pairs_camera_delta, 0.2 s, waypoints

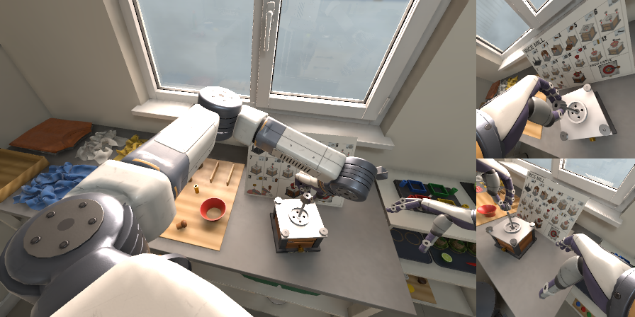R 469 191 567, -43 70 57, -17 -68 71, 96, tips 15 -12 123, 21 106 124, 4 106 125, -13 107 122, -28 104 102. L 216 113 626, -3 73 68, 25 66 -70, 18, tips 15 -31 124, 23 -62 125, 6 -65 125, -10 -43 56, -22 -42 51. Base. Camera 754, 0 -72 -69

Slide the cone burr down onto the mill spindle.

R: position x=+0 y=+0 z=+0 thumb thumb_x=+0 thumb_y=+0 thumb_z=+0 index index_x=+0 index_y=+0 index_z=+0 ring ring_x=+0 ring_y=+0 ring_z=+0 little little_x=+0 little_y=+0 little_z=+0 | L: position x=+0 y=+5 z=+5 rotation rx=-0.1 ry=+0.0 rz=+0.1 grip=-15 thumb thumb_x=+0 thumb_y=-12 thumb_z=-3 index index_x=-1 index_y=+4 index_z=-1 middle middle_x=+0 middle_y=+8 middle_z=-3 ring ring_x=-1 ring_y=+0 ring_z=+0 little little_x=+1 little_y=+1 little_z=+0 | base forward=+0 left=+0 turn_left=+0.0
